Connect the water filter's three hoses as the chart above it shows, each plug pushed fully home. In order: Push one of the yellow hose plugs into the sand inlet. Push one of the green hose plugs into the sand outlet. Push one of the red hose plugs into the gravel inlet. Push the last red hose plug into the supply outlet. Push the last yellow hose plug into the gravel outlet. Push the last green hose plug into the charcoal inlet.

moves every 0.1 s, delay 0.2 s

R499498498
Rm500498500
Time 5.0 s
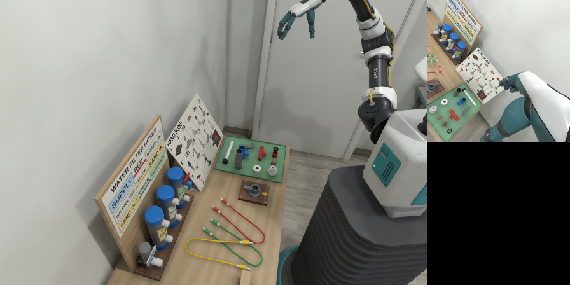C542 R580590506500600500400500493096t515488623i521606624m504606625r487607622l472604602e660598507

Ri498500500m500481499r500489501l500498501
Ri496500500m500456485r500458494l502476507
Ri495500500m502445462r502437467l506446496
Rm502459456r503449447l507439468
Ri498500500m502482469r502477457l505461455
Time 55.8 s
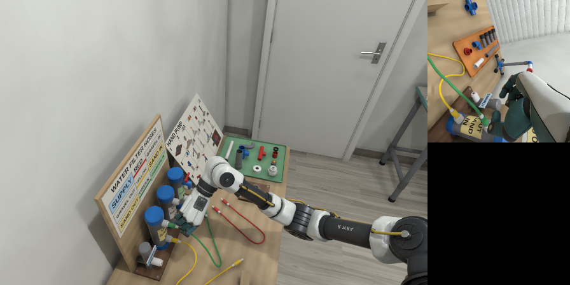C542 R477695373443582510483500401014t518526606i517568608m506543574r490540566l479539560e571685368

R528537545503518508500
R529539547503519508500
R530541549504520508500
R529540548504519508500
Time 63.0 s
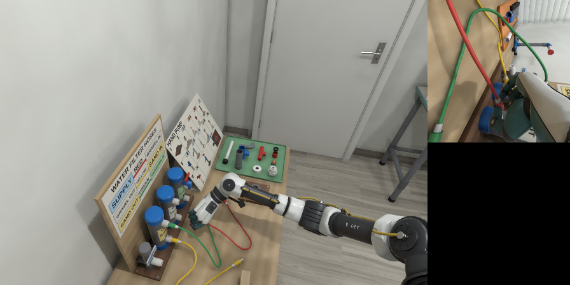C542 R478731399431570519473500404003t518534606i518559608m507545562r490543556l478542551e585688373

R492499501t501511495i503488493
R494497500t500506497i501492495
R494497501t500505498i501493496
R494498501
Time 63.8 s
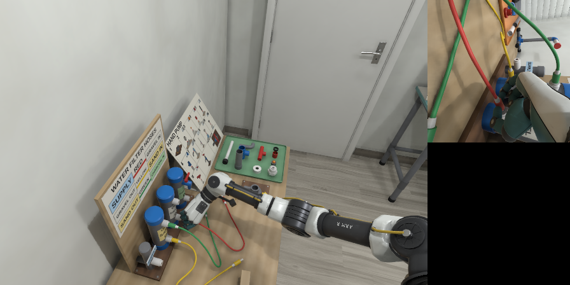C542 R471734401434573519473501404003t518534606i519559608m507545562r490543556l478542551e569682369

Rt501511495i502488493
R499497500t502516491i504484489
R497497501t502517491i504483489
R495496501t502518490i504482488
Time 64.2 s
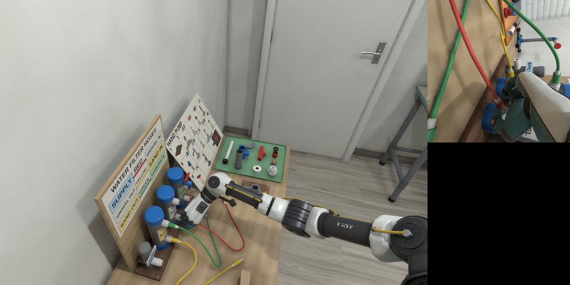C542 R471734401434573519473501404003t518534606i519559608m507545562r490543556l478542551e569682369

R494496502
R493496502
R492497503
R491497503
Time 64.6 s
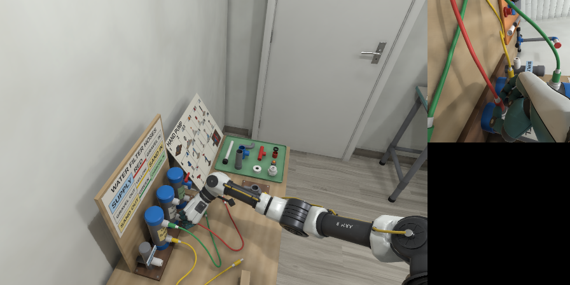C542 R470734401434573518474500404003t519534606i518559607m507545562r490543556l478542551e567681369

R491496503
R491495503
Rt499515494
hold
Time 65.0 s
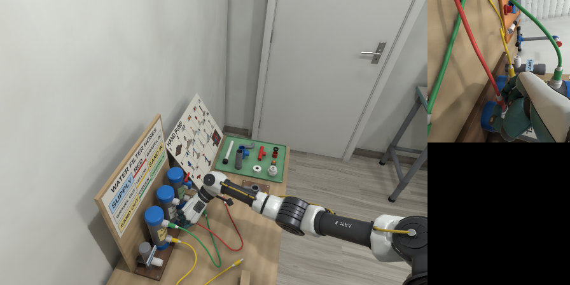C542 R468735402435573518474501404001t520536603i518559607m507545562r490543556l478542551e563678368

hold
R499495499
R500495499
R502496498
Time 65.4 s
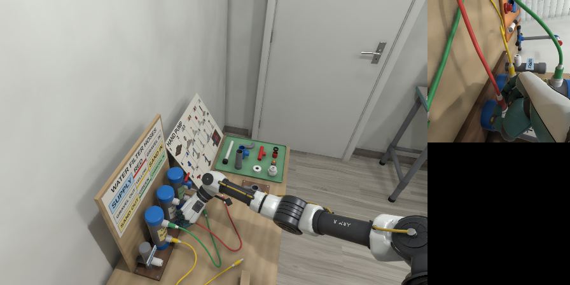C542 R467735402434573518474501404000t520537604i518559607m507545562r490543556l478542551e562676368

R503497498
R503497498
Rt500513494i504483489
Rt499508497i503487492l500500499
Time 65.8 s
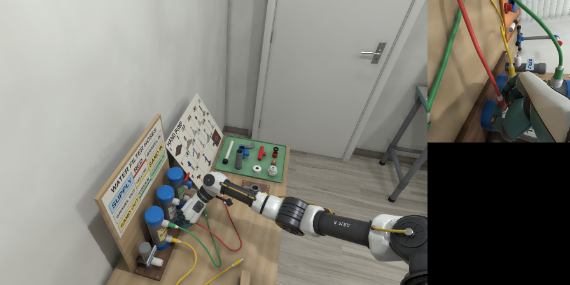C542 R468735402434573519473501404000t519536604i518559607m507545562r490543556l478542551e564678368

hold
Rt499508497
Rt499505498i502490494
hold
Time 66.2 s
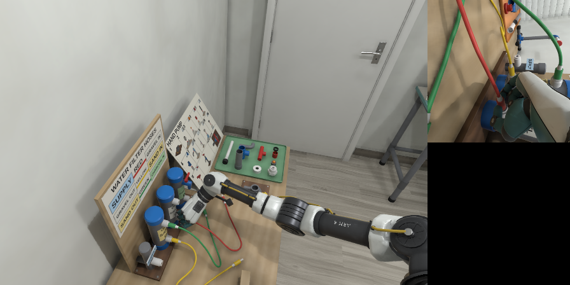C542 R468735402434573519473501404001t518536605i518559608m507545562r490543556l478542550e564679368

R500498499l500500501
R498498499t499505499i501493496
R498497499t500502500i501498499l501500500
Rt500499500i500501501l500500499
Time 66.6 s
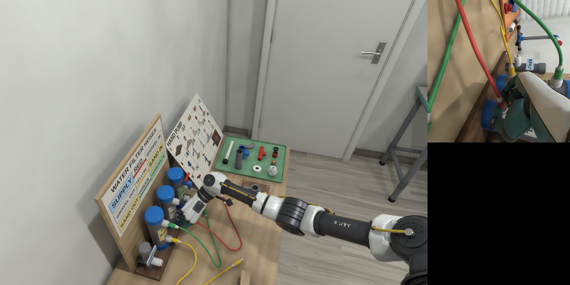C542 R468735402434573519473501404001t518535605i518558607m507545562r490543556l478542551e564679368

Rt500497501i499504501
Rt500495501i499505500
Rt499491501i499509499m500499505r500498504l501498502
Rt499494501i499509500m500498507l501498505
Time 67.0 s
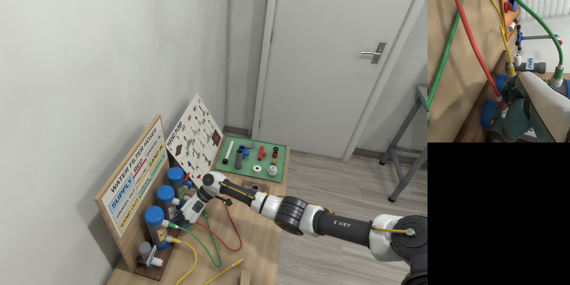C542 R467735402434573519473501404005t518532606i518561608m507545562r490543556l477542550e563677368

Rt499498499i499504500m500498508r500498507
R503497498t500500499m500500506l501499506
R509491497i500499500m500501505r500500502
R516484496r500500502l501500504
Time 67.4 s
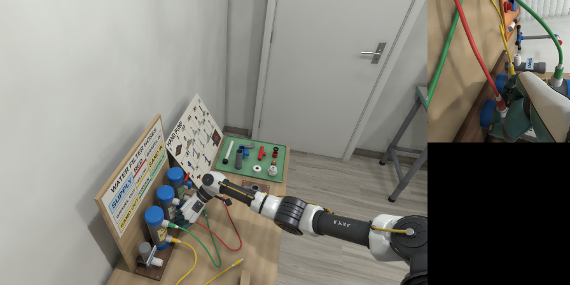C542 R467735402434573519473501404015t517526607i517569607m507543570r490541561l478540555e563677368

R524480499500505501500r500500502
R528479504500511502500r500499503
R531480509501516502500
R533484517501523502500
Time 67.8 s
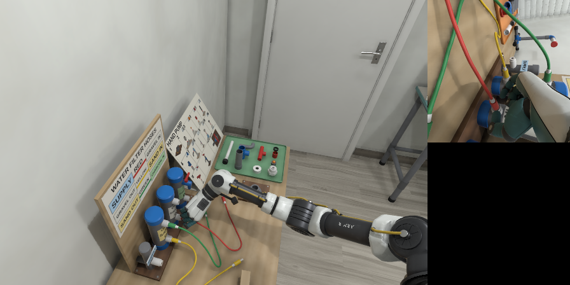C542 R474729402435572522469501405015t517526606i517568607m507544574r490541564l479539559e574684371

R536489524501530502500
R537495528502533503500
R536499529503534504500
R535503529504534503500
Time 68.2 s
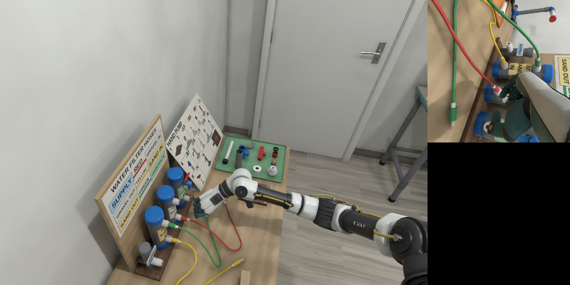C542 R488724411445571544438501421015t517526606i517568607m507544574r490540566l479539559e597689376

R534506529504533503500
R532511528504531502500
R530514526504529501500
R523513520503523501500
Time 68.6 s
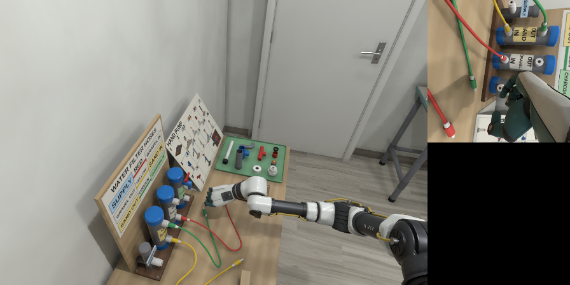C542 R503726424468567567410500456015t517526606i517568607m507544574r490540566l479539559e612691375

R516511514503516501500
R509506507502509500500
hold
hold
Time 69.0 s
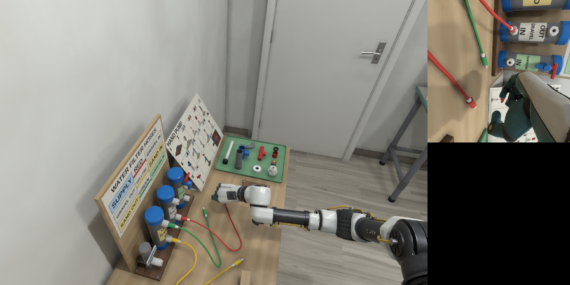C542 R512731432487565575401500483015t517526606i517568607m507544574r490540566l479539559e615695371

hold
hold
hold
R501499500
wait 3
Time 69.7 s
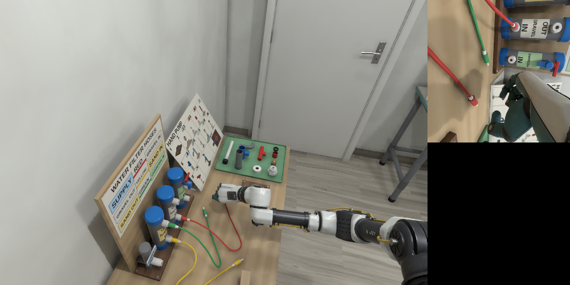C542 R512731432488564576401500485015t517526606i517568607m507544574r490540566l479539559e614696370

R499509502500497500500
R498521506500494500500
R498531508500493501500
R498532508500493501500
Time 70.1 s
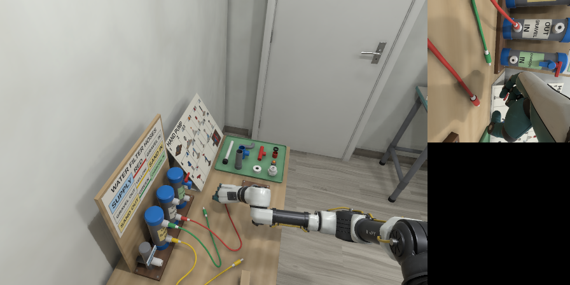C542 R512734433487564575402501482015t517526606i517568607m507544574r490540566l479539559e614696370

R499527504500495500500
R500518501t500505500i500495500
R500509499500499500500
Ri501495500
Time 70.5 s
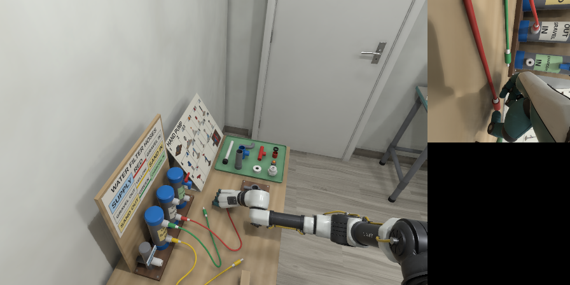C542 R511747436480564574403500474015t517526606i517568607m507544574r490540566l479539559e610698367

Ri501495500
hold
Rt501502500i501495500
Rt501503500i501495500
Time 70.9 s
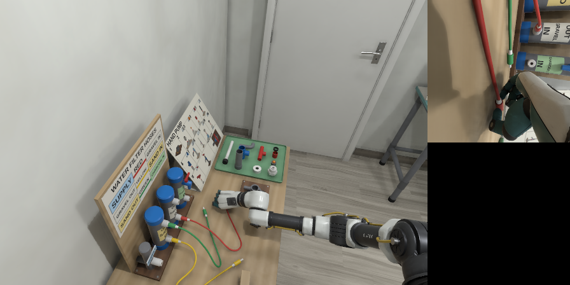C542 R510747436479564574404499473008t517531606i518564608m507544574r490540566l479539559e609698367

hold
Rt500503500i500495500
Rt500499500i500497500
Rt501503498i501495497m500500499r500500499l500500499
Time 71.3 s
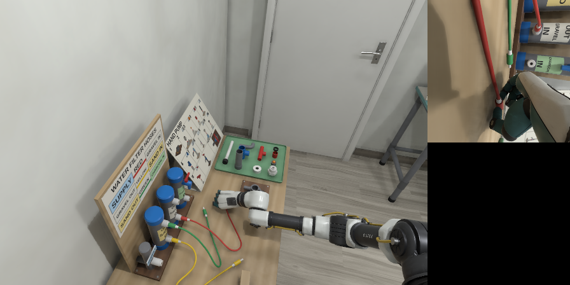C542 R510747436479564574404499473004t517533606i518561608m507544574r490540566l479539559e609698367

Rt501509495i502490494m500500497r500500497l500500497
Rt502514493i503486492
Rm500500497r500500497
Rt502514493i503485492m500500497r500500497l501501498
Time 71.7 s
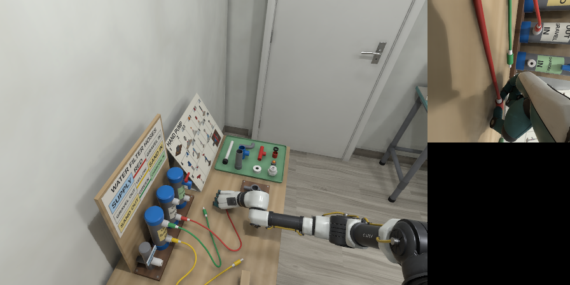C542 R510747436479564574404499473003t517534605i518560607m507544572r490540564l479539558e609698367

Rm500500497l501501498
Rm500500497r500500497l501501498
Rm500500497r500500497l500500498
R503496499
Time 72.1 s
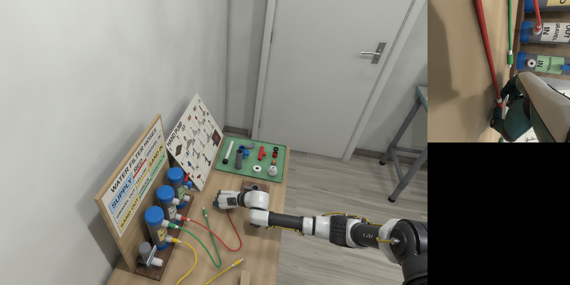C542 R510747436479564574404499473002t517534606i518560608m507544568r490540561l479540555e609698367

R503485498m500500497r500501498l500500498
R500469493500498500500
R497455484501495500500t500510495i502489494m500500497r500501498l500501498
R496448476500493500500t500506497i501493496m500501498r499501498
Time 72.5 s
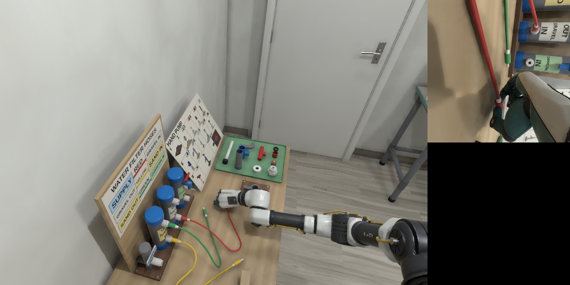C542 R511744436480564574404500474002t518534606i518560608m507544565r490540558l479540553e611698368

R495447473500491500500i502492496
R493448471500490500500t501508496i502491495r499502499l500501499
R492449468500489500500t501510495i502489494l500501500
R490453465499488500500t501511494i502488493
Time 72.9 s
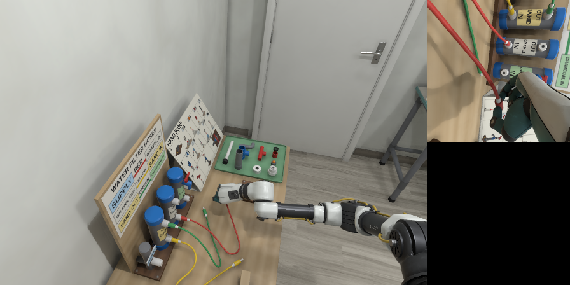C542 R509724426472564572407500463003t518534606i518559608m507545562r490541556l478541551e619691375

R487457462499487500500t501513493i503487492
R484462458500486500500t501515492i503485491
R481467455500484500500t501513493i500487492
R478474452500483500500t503513494i497487492
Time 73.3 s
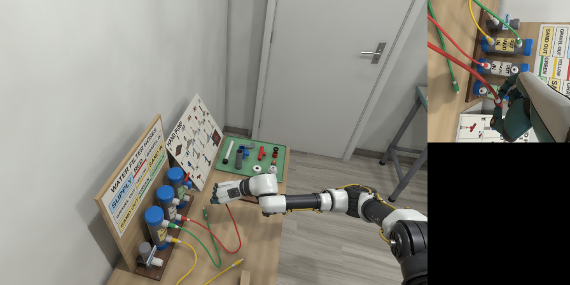C542 R504706412460564566415500448001t517535605i524558608m507545562r490543556l478542551e622681384

R476483451499482500500
R474492450499481500500
R473500450500481499500
R472509452500482500500
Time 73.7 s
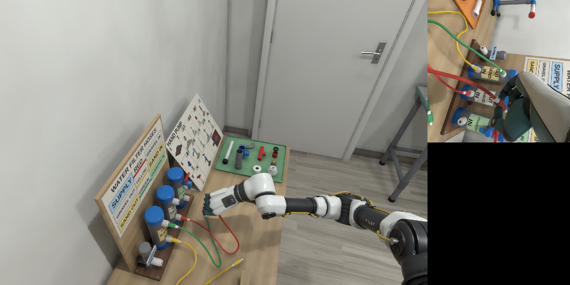C542 R495697392445564554429500429001t517535605i518559608m507545562r490543556l478542551e614687380

R472517455500483500500
R474526458500484500500
R475533462500485500500
R476540467499487500500
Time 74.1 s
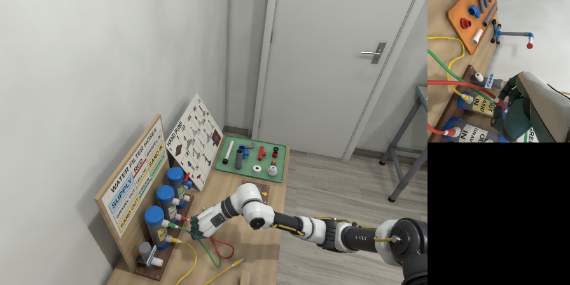C542 R483703373434564539449500414001t517535605i518559608m507545562r490543556l478542551e598699363

R478543472500489500500
R479545474500490500500t502514493i503485491
R479544477500491500500
R479536484500493500500
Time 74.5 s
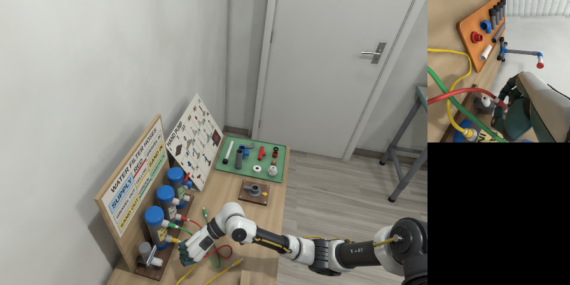C542 R473720359428564527465500406001t517535605i518559608m507545562r490543556l478542551e588705348

R481524494
R485512499
Rt503513494i503486492
Rt503511495i502488493
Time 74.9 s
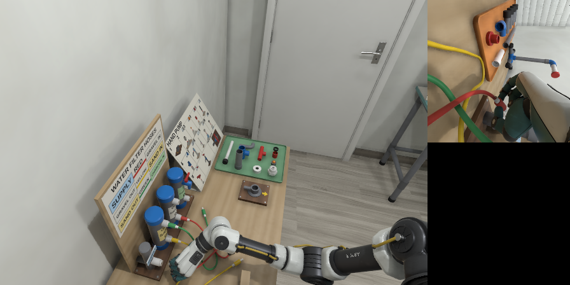C542 R464734354426564521473500404001t516535605i519559608m507545562r490543556l478542551e580704341

Rt502507497i502492496
Rt502506497
hold
Ri501492496
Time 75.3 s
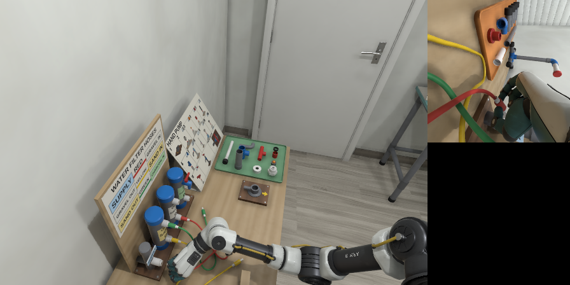C542 R463734354426564521473500404002t516535606i519559608m507545562r490543556l478542551e578703341

R500498500499500498500
R499498500498500494500
R497497501496501489500
R495497501495502484500
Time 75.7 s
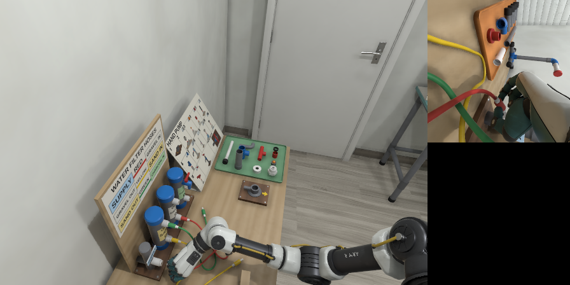C542 R463734354428566520473500404002t517534606i519559608m507545562r490543556l478542551e577703341

R495497501495502482500t501508497
R496497500495501485500
R497498500497501489500
R496498501t502507497
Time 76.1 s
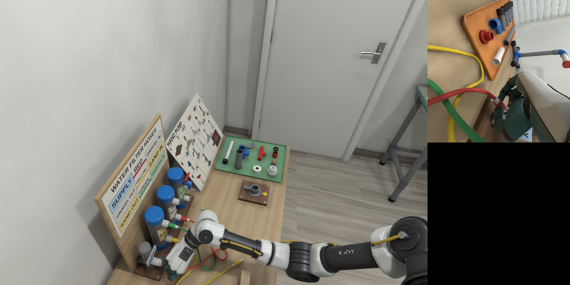C542 R462735355444581517471500404002t516534606i519559608m507545562r490543556l478542551e568698342

R494497501
R493497501500500500500
R494498501
hold
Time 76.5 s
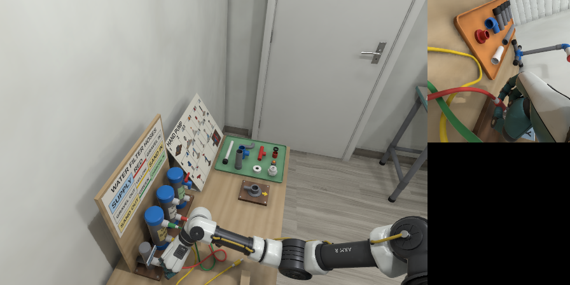C542 R460735356450585516470500405002t517534606i519559608m507545562r490543556l478542551e562694342

Rt502509496i502491495
Rt502510495i502489494
hold
Rt501507497i500492496
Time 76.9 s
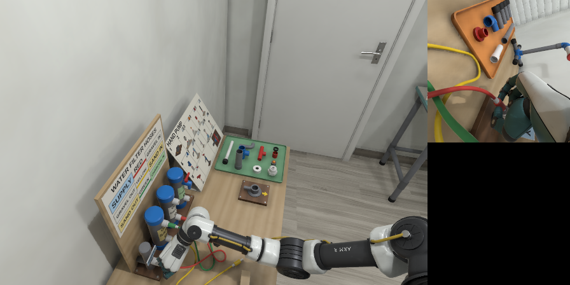C542 R459735356450585515470500404002t517534606i519559608m507545562r490543556l478542551e560692342

hold
Rt502510496i501490495
R497497500t503513494i503486492
R495497501t503515492i503485490
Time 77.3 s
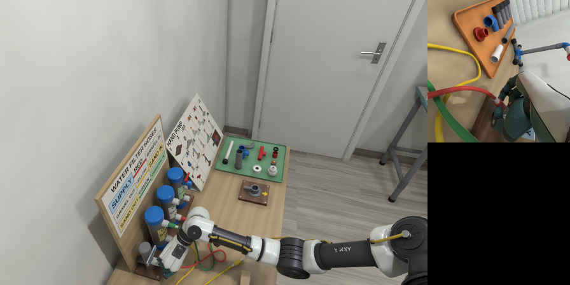C542 R459735356450585515470500404002t516534606i518559608m507545562r490543556l478542551e560692342

R494497502t503517491i504483489
R494497502t503519490i504482488
R493496502
R491496502
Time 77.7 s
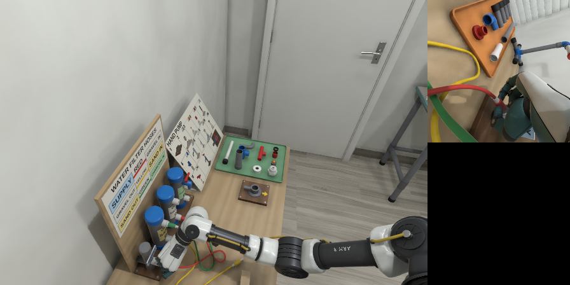C542 R458735356450585515471500404001t517535605i519558608m507545562r490543556l478542551e559691342

R490496502t503518490
R490496503
R493496502
hold
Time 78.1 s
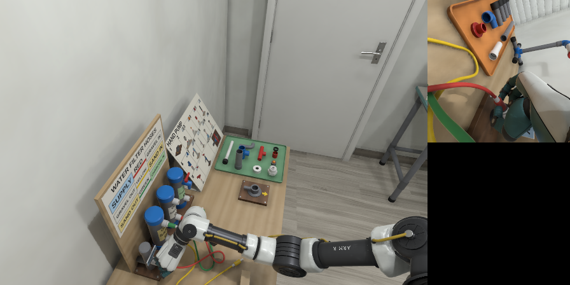C542 R456735356450586515471500404001t518535605i519559608m507545562r490543556l478542551e557689342

hold
hold
R497496501t501517491
R499497500
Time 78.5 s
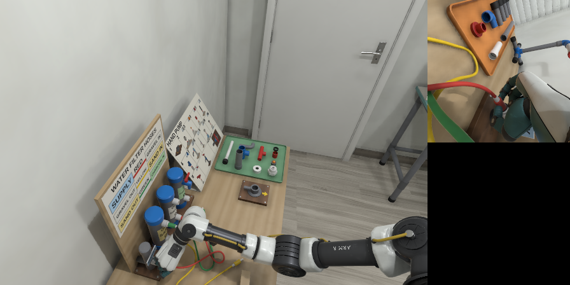C542 R456735356450586515471500404001t518535605i519559608m507545562r490543556l478542551e556689342

R502497499
R504498498
R504498498
Rt502516492i503483489
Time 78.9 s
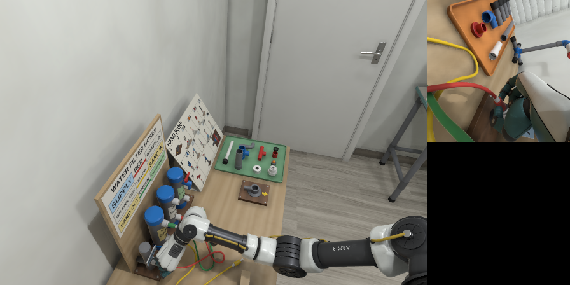C542 R456735356450585515470500404001t517535605i518559608m507545562r490543556l478542551e557690342

Rt502511495i503486492r500501499l500500499
Ri502487492
Rt502513493i503485491
Rt503515492i504483489l501500500
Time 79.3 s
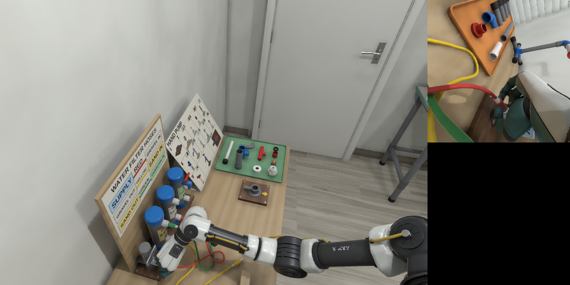C542 R457735356450585516470500405001t516535605i518559608m507545562r490543555l478542551e558691342

Rt503517490i503482488r500500501
R501498499t504518490i504481487
R499498499
R498498500t503512494i503487492
Rt500503499i500497499
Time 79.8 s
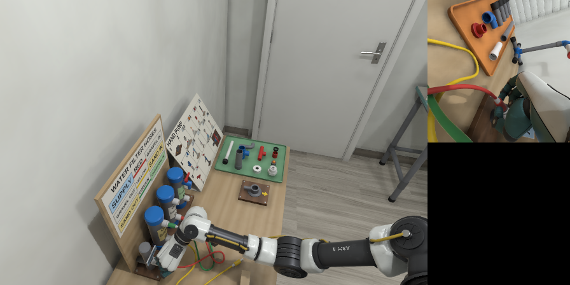C542 R457735356450585516470500405001t516535605i518559608m507545562r490543556l478542550e558691342

Rt499498500i499501500r500500499
Rt499496501i499504500
Rt499494501i499507500m500500501r500499501l500500501
Rt500491501i499509499m500499505r500498504l500498504
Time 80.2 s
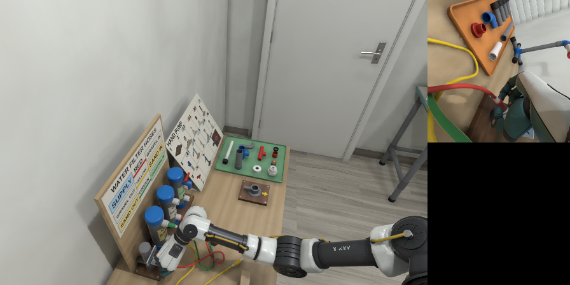C542 R456735356450585515470500405003t516534605i518559609m507545562r490543556l478542550e558690342

Rt501495500i499506499m500498507l501498506
Ri500502499m500498508r500498506l500499503
R503495498t501500500m500500506r500499504l501498503
R508487497t501500500m499501504l501498503
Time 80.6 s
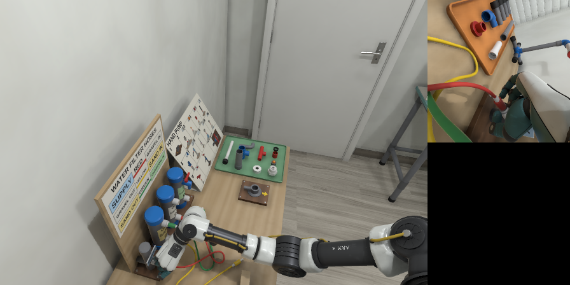C542 R456735357450585515470500405015t516526606i517568608m507544567r490541559l478540554e557690342

R515477496500502500500r500500502l501499504
R523464496502507501500m500500502r500500502
R528455497503513501500r500500502
R530451498503521500500r500500502
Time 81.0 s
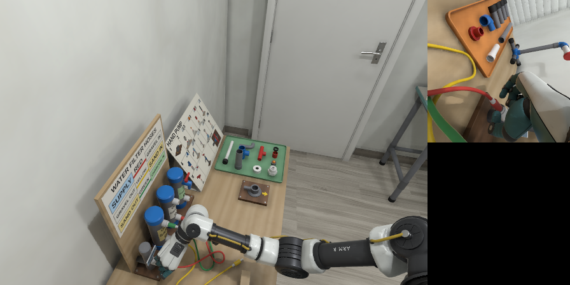C542 R459731356450585516469500405015t517526606i517568607m506544573r490540563l479538558e561693342

R530454500502528498500
R529463501499531497500
R526474502496532496500
R525482503493533496500
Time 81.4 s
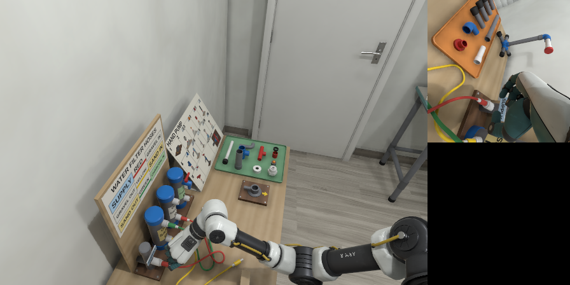C542 R471712356456584532445503416015t517526606i517568607m506544574r490540566l479539559e570701338

R523486503492532496500
R523489503492532496500
R522492502492532497500
R521495502492532497500
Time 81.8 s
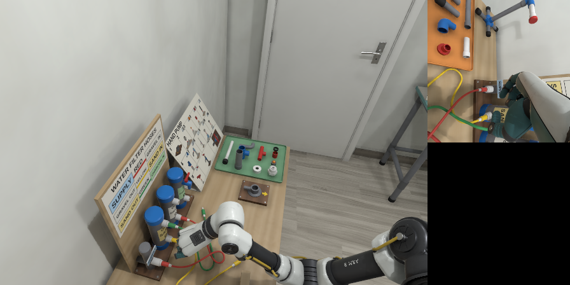C542 R482705358477589539415501448015t517526606i517568607m506544574r490540566l479539559e573703330

R521498503493532497500
R521501504493532497500
R521503503494532497500
R520505503495532497500
